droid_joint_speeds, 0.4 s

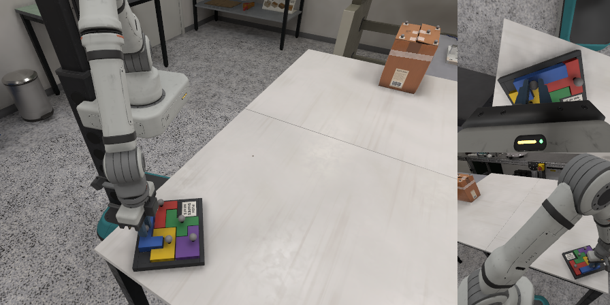R joints 63 42 109 0 29 111, 291 -448 56, -1 1 -100, -11 99 1, 18. Torso joints 481. Base. Camera 611 -803 686, -20 73 -66, 96 27 1

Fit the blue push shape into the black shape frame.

[0.00, 0.05, 0.00, 0.00, -0.04, 0.00, 0.91, 0.000, 0.000, 0.000, 0.000]
